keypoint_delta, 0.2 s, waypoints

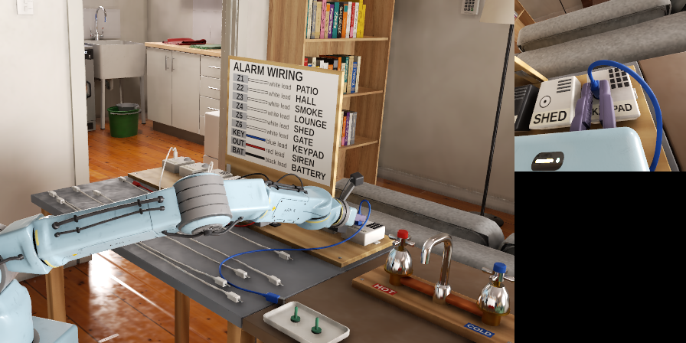R 271 498 1357, 69 33 65, 69 -1 -72, 11. Base. Camera 1344, 1 28 96, 100 -4 0

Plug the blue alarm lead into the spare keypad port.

R499500500489502511510502490 B500500500
